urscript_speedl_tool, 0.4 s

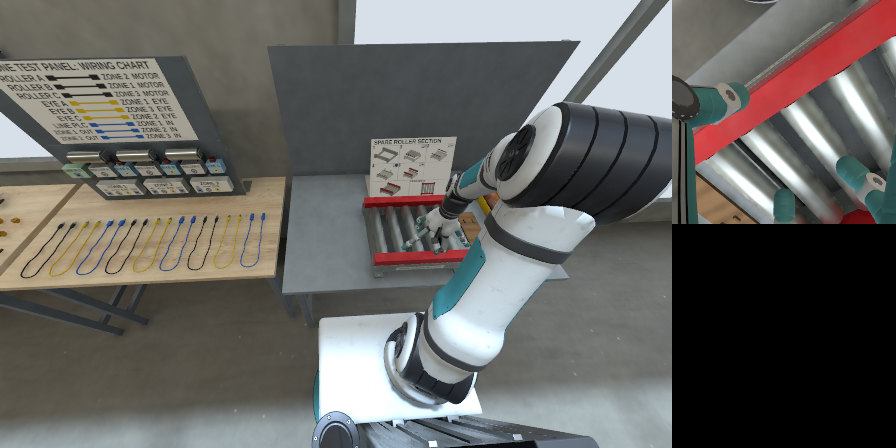R 347 680 442, 0 100 0, -5 0 100, 85, tips 0 -51 146, 113 -37 129, 29 41 147, -29 41 147, -109 -35 133. Base. Camera 886, 0 80 60, 100 0 0

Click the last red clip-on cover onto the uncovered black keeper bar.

halt
